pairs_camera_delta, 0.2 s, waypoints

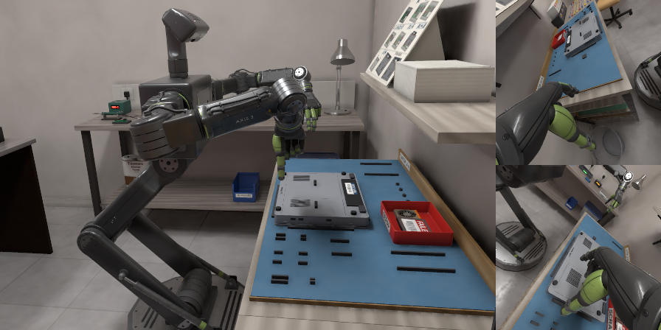R 88 8 1019, 2 96 29, 12 -29 95, 72, tips 15 -12 123, 16 105 124, 6 43 74, -10 40 66, -21 39 59. L 244 -165 1676, 3 95 31, -21 -30 93, 96, tips 15 12 123, 24 -106 124, 6 -106 125, -10 -40 66, -21 -39 60. Base. Camera 485, -3 -95 -31

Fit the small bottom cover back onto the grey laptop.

R: position x=-28 y=-7 z=-10 rotation rx=+0.1 ry=-0.2 rz=+0.3 grip=-1 thumb thumb_x=+0 thumb_y=+1 thumb_z=+0 index index_x=+0 index_y=+1 index_z=+0 middle middle_x=+0 middle_y=+0 middle_z=+0 ring ring_x=+0 ring_y=+0 ring_z=+0 little little_x=+0 little_y=+0 little_z=+0 | L: position x=+0 y=+0 z=+0 thumb thumb_x=+0 thumb_y=+0 thumb_z=+0 index index_x=+0 index_y=+0 index_z=+1 middle middle_x=+0 middle_y=+0 middle_z=+0 ring ring_x=+0 ring_y=+0 ring_z=+0 little little_x=+0 little_y=+0 little_z=+0 | base forward=+0 left=+0 turn_left=+0.0
